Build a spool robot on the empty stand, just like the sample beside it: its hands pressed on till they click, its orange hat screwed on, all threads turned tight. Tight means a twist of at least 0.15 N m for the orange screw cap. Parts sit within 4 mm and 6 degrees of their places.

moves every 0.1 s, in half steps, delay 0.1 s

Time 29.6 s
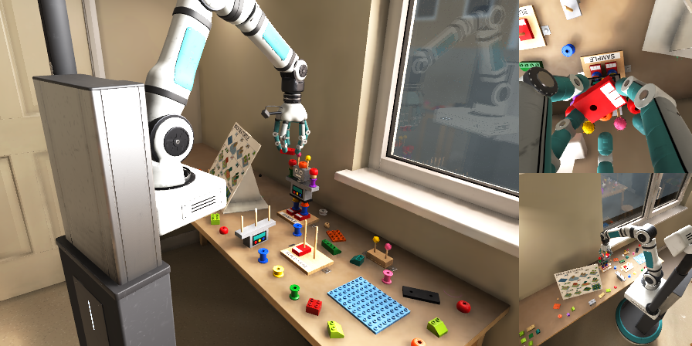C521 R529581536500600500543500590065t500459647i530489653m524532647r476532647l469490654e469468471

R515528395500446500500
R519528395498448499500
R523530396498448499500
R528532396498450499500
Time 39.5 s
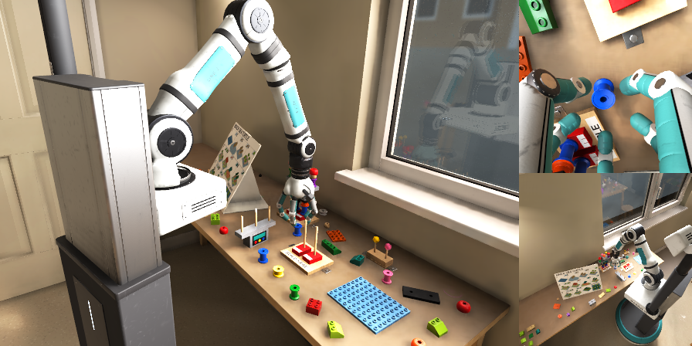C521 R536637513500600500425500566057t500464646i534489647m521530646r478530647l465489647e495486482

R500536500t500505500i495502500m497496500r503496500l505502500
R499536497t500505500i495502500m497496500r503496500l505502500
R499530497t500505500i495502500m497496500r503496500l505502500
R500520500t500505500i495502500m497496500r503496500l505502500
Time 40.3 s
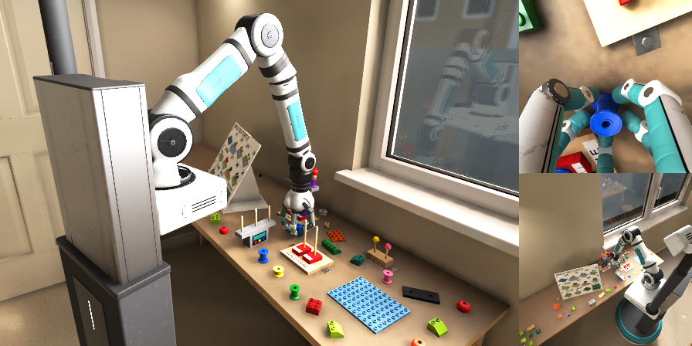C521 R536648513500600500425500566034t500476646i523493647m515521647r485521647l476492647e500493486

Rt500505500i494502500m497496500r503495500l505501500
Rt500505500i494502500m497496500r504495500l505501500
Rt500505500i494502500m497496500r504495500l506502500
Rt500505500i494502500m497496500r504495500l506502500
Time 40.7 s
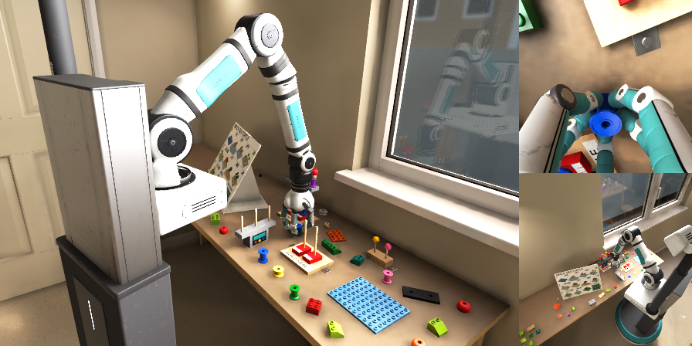C521 R536648513500600500425500566024t500482647i518494647m512517647r488516647l481494647e500493486

Rt500501500i498501499m497495500r501499499l506502499
Rt500501499i496501498m499498499r502497498l503501498
Rt500507496i488504493m494492494r507490493l511504493
Rt500514492i480507487m489486488r512483488l518506488
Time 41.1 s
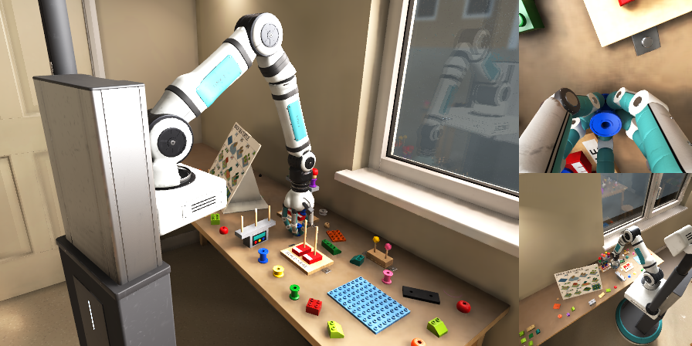C521 R536648513500600500425500566018t500484647i515495648m510514648r490514648l485495648e500493486

Rt500517490i475508483m486482485r515479484l523508484
hold
R499494497t500515491r515480485
R499476497500504500500
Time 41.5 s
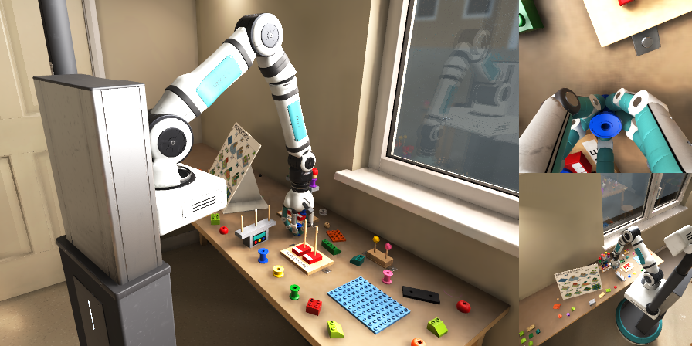C521 R536648513500600500425500566014t500486646i513496647m509513646r490513647l486495646e500493486

R500456493500510500500
R503434478500524500500
R504418462500540500500
R507416449500552500500
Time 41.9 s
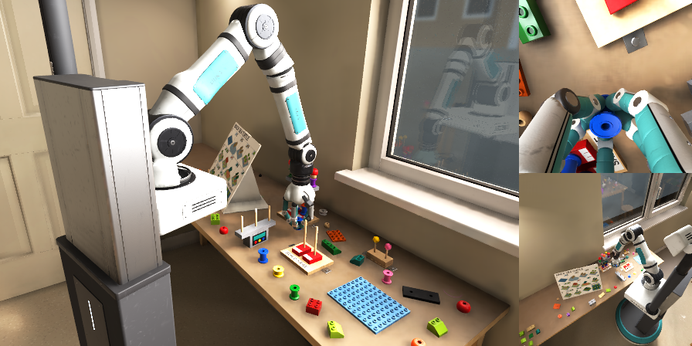C521 R536639511500600500431500573014t500486646i513496647m509513646r490513647l486495646e496487482

R508422441500558500500
R509426436500560500500
R509428436499560502500
R509434436499552502500
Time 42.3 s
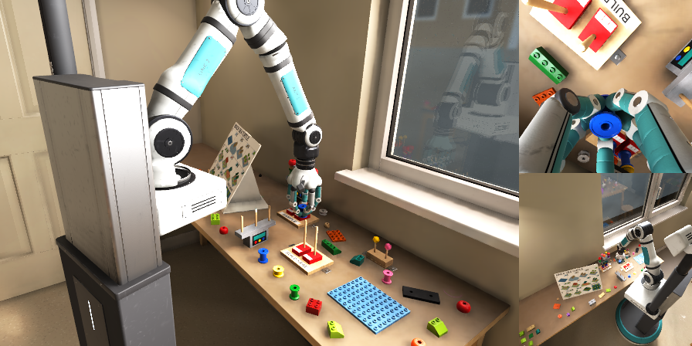C521 R538622499501600501467500594014t500486646i513496647m509513646r490513647l486495646e487475469

R509444439500542500500
R506470454500528500500
R503496471499516502500
R500504486499508502500
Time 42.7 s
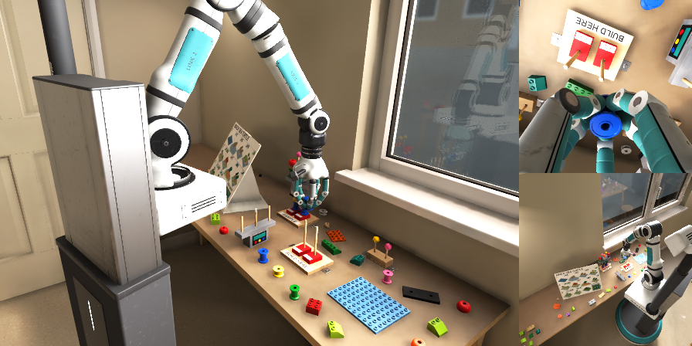C521 R540610486500600501499499600014t500486646i513496647m509513646r490513647l486495646e480469460

hold
R499500497498500499500
hold
R500498500
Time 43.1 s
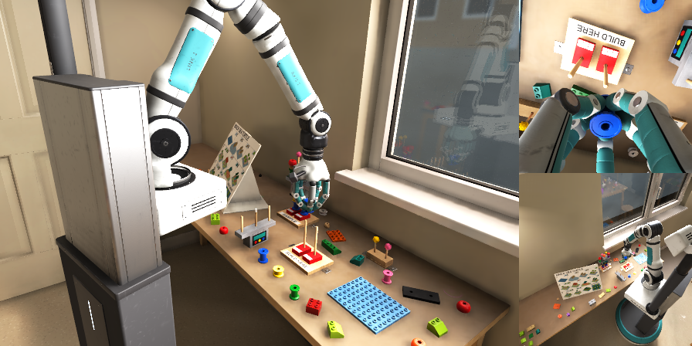C521 R540611485500600500503500600014t500486646i513496647m509513646r490513647l486495646e480470460

R498498499
R494504494
R491512489
R492518487
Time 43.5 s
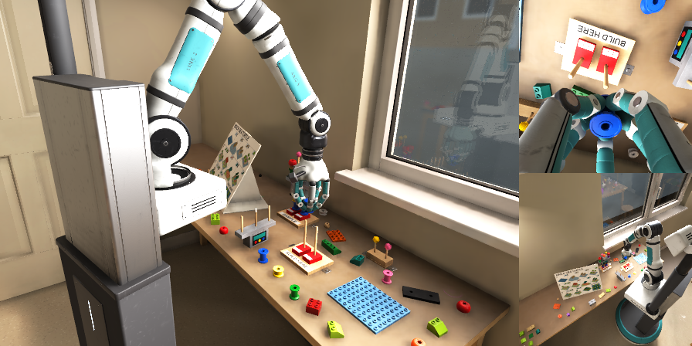C521 R540612484500600500503500600014t500486646i513496647m509513646r490513647l486495646e480470460

R492520487502500501500
R494520491
R498516496
R498512499
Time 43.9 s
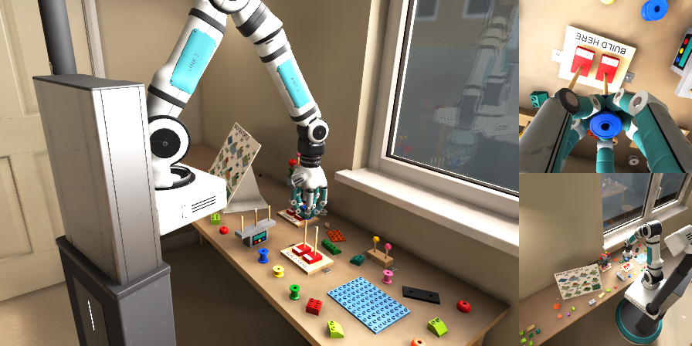C521 R538615482499600500503500600014t500486646i513496647m509513646r490513647l486495646e483471460

R500508500
R500508500
R498508499
R498506499
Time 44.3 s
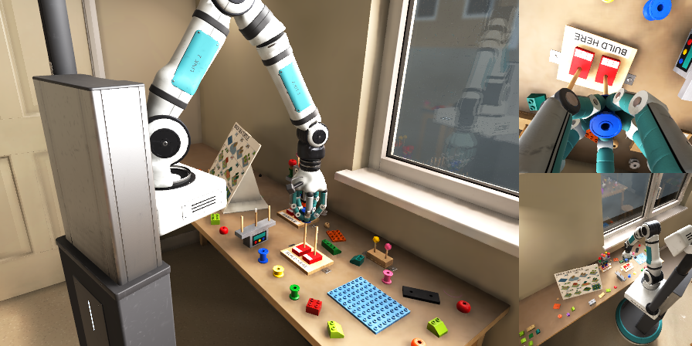C521 R538619482499600500503500600014t500486646i513496647m509513646r490513647l486495646e485472461

hold
hold
R499498497
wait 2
R498512499
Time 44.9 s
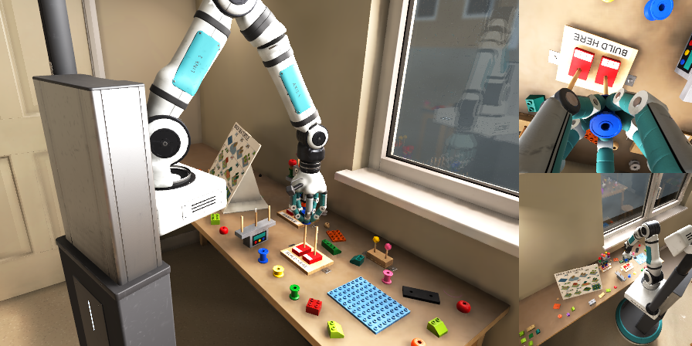C521 R538620482500600500503500600014t500486646i513496647m509513646r490513647l486495646e486472461

R498528499
R500546500
R498562499
R498570499i477508485m486484487l522507486
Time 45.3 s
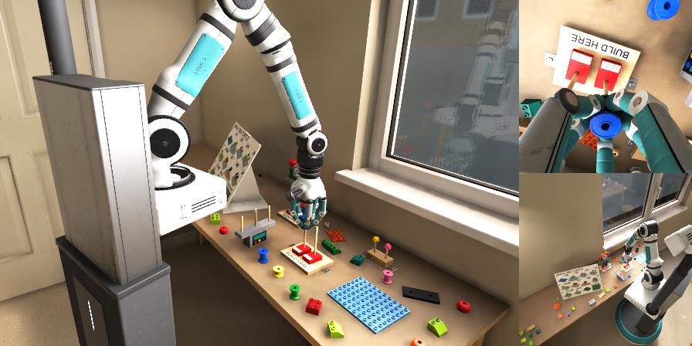C521 R538626482499600500503500600014t500486646i513496647m509513646r490513647l486495646e490475463

R499566497
R499548497
R498530499501500498500
R498514499
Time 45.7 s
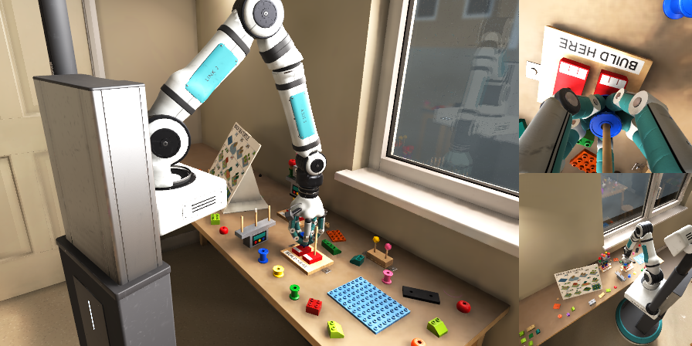C521 R538640482499600500503500600014t500486646i513496647m509513646r490513647l486495647e500484467

hold
hold
Rt500512493i482505489m490487490r512485489l517506489
R498500499t500504498i494502497m496495497r504495497l506502497
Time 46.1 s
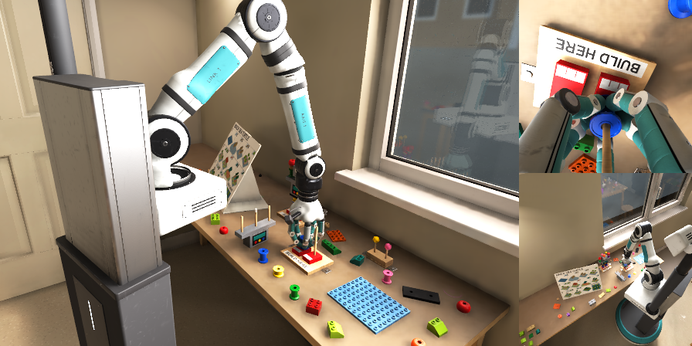C521 R538642482500600501503499600014t500486646i513496647m509513646r490513647l486495647e502485467

Rt500499500i501500500m500501500r499500500l499500500
hold
Rt500499500m500501500r500500499
Ri500500499r500501499l500500499
Rt500497499i503499499m502502499r499502499l498499499
Rt500493499i508497499m504506499r496505499l493498499
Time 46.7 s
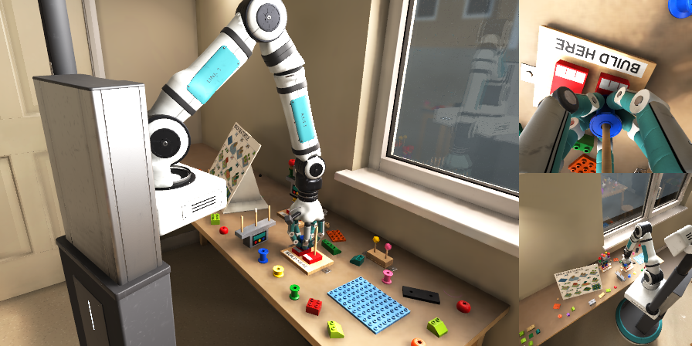C521 R538642482500600501503499600019t500484647i515495647m510515647r489514647l484495647e502485468

Rt500489500i512496500m507509500r495508500l489496500
Rt500490501i511496500m507509501r495508500
Rm504505501
R498494499t500498500i501500500m501500500r499501500l498500500
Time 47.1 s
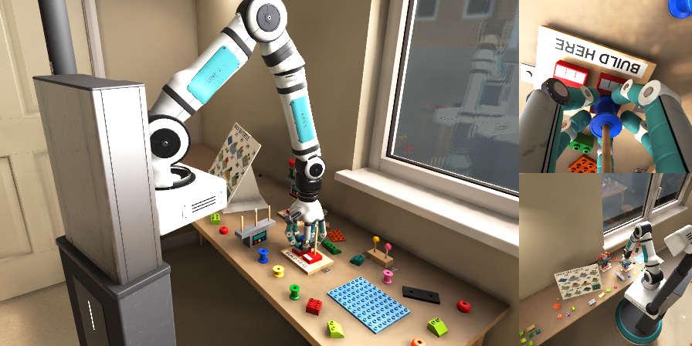C521 R538642482500600501503499600037t500474646i525492646m516522646r485521646l475492646e502485468

R498476499t500497500i503499500m501501500r498502500l497499500
R498452499t500493500i506498500m503504500r496505500l494498500
R501428498t500490500i509497500m505508500r494508500l491497500
R501416498m505507500
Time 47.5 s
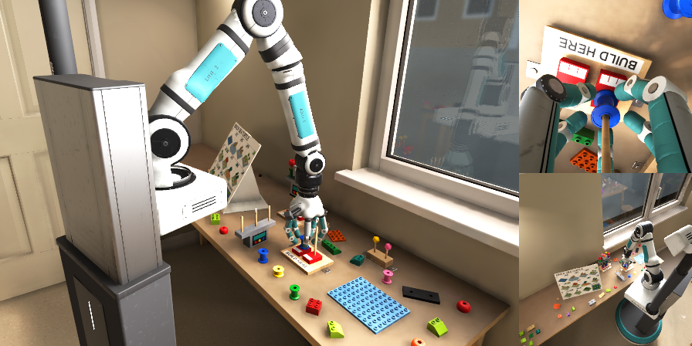C521 R538637482500600501503499600045t500469646i529490646m518524646r482525646l471490646e498481466

R499410494500502500500
R498410484500504500500
R503428452500510500500
R505454417499516502500
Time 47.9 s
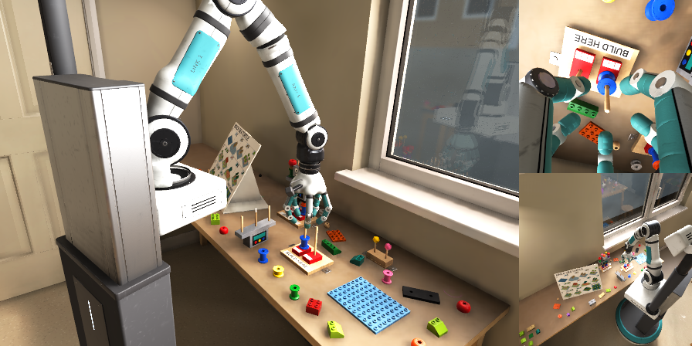C521 R538617481501600501504499600061t500462646i536488646m522531646r477531646l464488646e483471460

R507490392499522502500
R509520381500526500500
R507548385500524500500
R505564402497522501500
